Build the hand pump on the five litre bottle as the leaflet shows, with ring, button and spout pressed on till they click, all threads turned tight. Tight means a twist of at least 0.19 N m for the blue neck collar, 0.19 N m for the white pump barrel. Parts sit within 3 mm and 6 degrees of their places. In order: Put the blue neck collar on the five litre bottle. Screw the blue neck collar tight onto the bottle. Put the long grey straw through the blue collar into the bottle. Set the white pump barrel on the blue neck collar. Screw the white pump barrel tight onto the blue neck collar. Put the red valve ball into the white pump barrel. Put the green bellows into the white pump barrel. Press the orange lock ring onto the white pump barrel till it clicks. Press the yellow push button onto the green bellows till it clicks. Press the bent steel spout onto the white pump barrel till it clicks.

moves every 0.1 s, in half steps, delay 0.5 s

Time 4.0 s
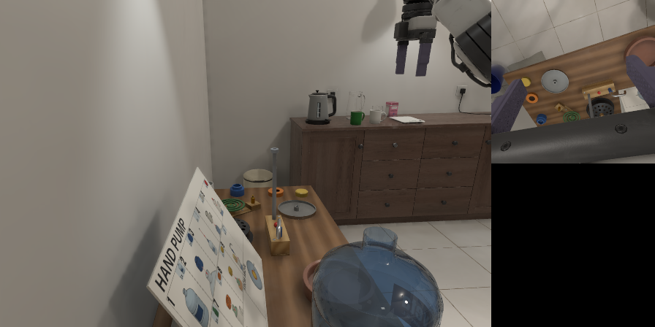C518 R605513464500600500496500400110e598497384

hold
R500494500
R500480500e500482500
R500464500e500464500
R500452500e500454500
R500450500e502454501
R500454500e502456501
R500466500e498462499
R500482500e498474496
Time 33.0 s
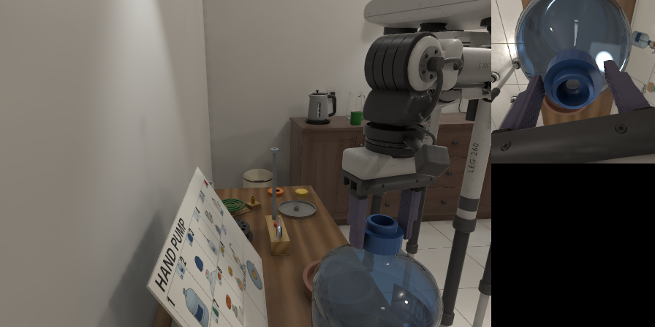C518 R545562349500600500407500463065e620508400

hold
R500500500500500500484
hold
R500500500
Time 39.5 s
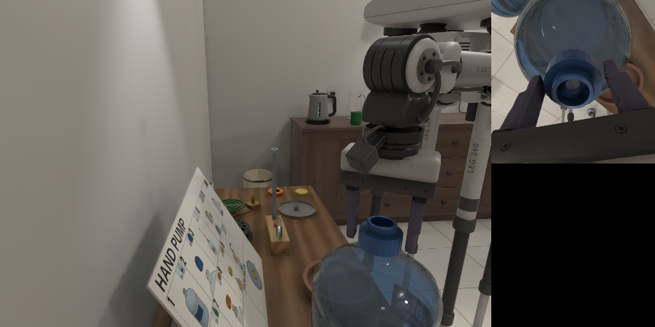C518 R545562349500600500405500532065e620510400

R500498500500390500500
R502498501501390498500
R500500503501390498500
R500500500498390499500
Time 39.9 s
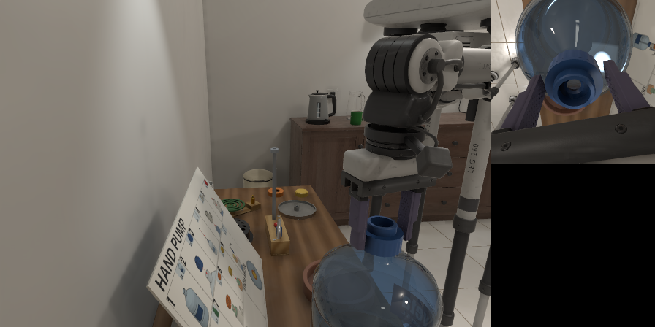C518 R545562349500600500412500453065e620508400

R500500500498396499500
R500500500500434500500
hold
R500500500500496500500
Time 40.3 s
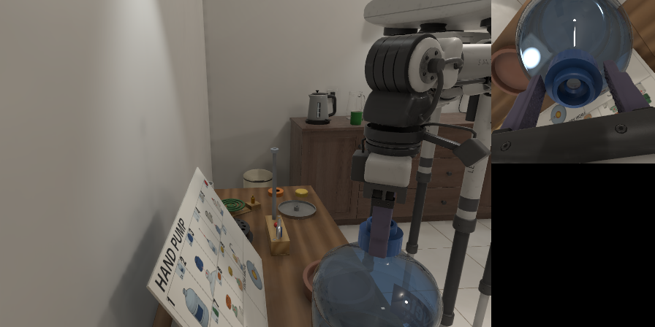C518 R545562349500600500473501404065e619505401

hold
hold
R500500500500502500484
hold
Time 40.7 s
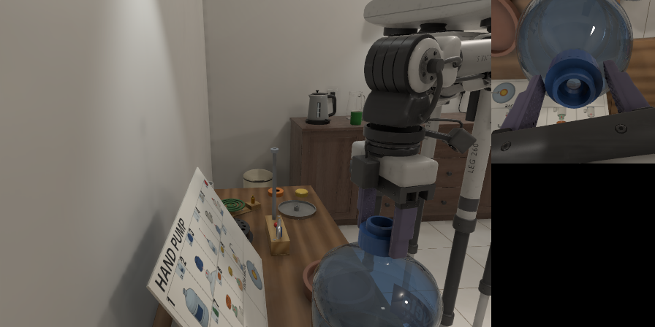C518 R545562349500600500522500403065e619503402

hold
hold
hold
hold
R500500500500508500500
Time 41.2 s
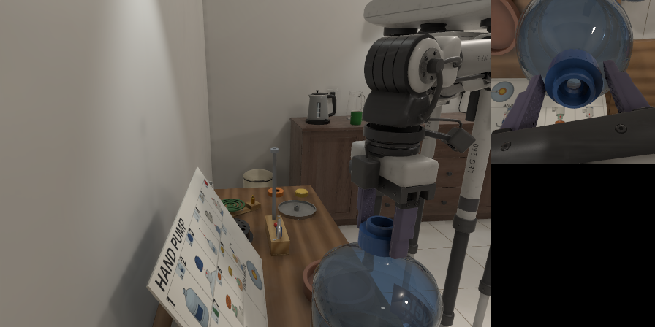C518 R545562349500600500522500403065e619503402

R500500500500546500492
R500500500500586500500
R500500500502606501500
R500500500502612501500
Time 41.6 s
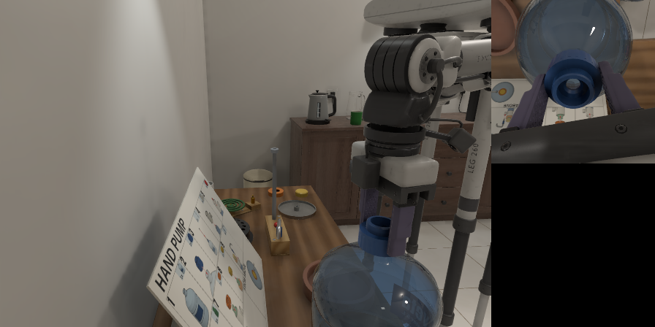C518 R545562349500600500522500403054e619503402

R500500500502612501500
R500500500502612501500
R500500500502612501500
R499500502502612501500
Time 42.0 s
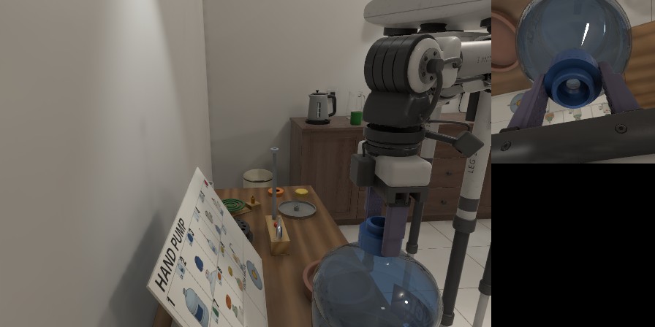C518 R545562349500600500490500400054e619504401

R499500502503612500500
R499500502503612500500
R499500502503612500500
R499500502502612501500
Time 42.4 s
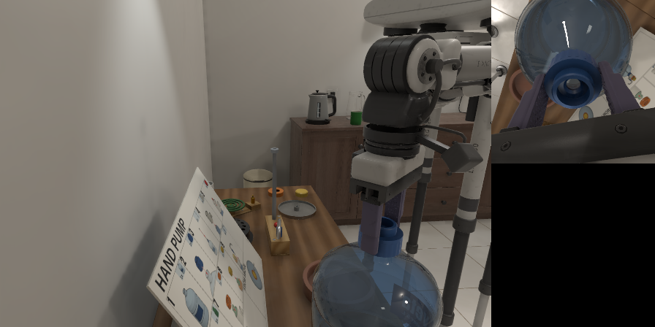C518 R545562349500600499415500448054e620507400

R499500502502612501500
R499500502502612501500
R499500502502612501500
R499500502502612501500
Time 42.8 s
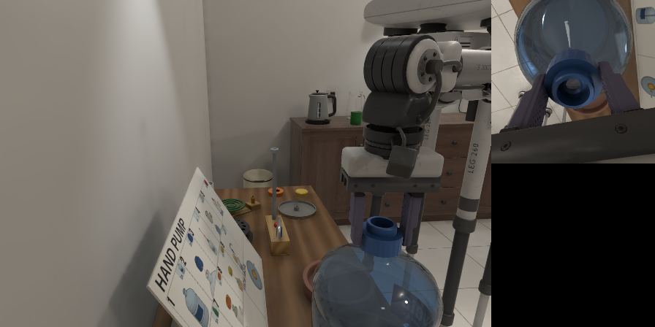C518 R545562349500600500404500527054e620510400

R499500502503612500500
R499500502503612500500
R499500502502612501500
R500500503503612500500
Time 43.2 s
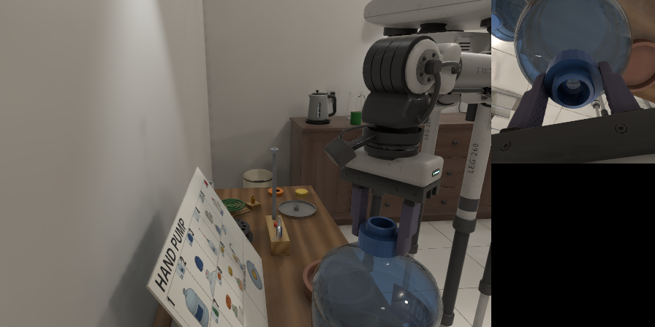C518 R545563349500600499454501589054e620512399

R500500503503612500500
R500500503504610501500
R500500503503592500500
R500500503503572500500
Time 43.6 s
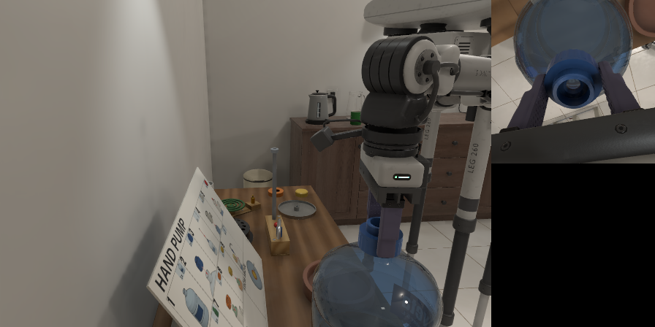C518 R545563349500600499534501594054e620513399

R500500503503564500500
R500500503501558498500
R500500503501538498500
hold
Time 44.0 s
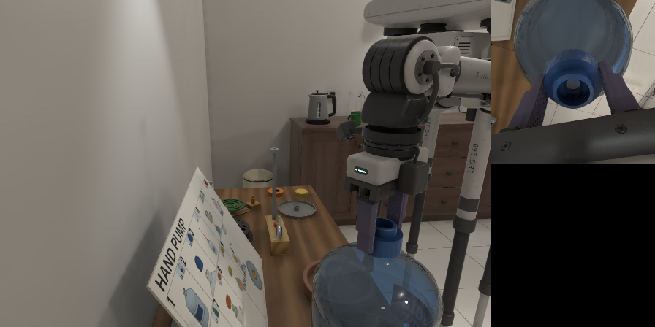C518 R545563349500600499591501541054e621515399

hold
hold
R500500503501502498512
hold
